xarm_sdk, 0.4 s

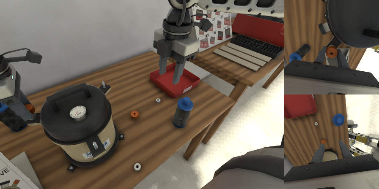R 371 -276 252, 0 0 -100, -99 -13 0, 48. L 481 126 201, -1 0 -100, -100 -4 1, 35. Base. Camera 111 -39 507, 62 -34 -70, -48 -88 0
right.set_servo_cartesian([371.3, -275.5, 251.9, -179.9, 0.2, -82.6])
right.set_gripper_position(369)
left.set_servo_cartesian([481.3, 125.6, 201.4, 179.6, 0.3, -87.5])
left.set_gripper_position(268)
base.move(0.0, 0.0, 0.0)

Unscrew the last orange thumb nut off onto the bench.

right.set_servo_cartesian([371.3, -275.7, 251.6, -180.0, 0.2, -82.6])
left.set_servo_cartesian([482.2, 125.1, 203.4, 180.1, 0.5, -32.2])
left.set_gripper_position(192)
base.move(0.1, 0.0, 0.0)
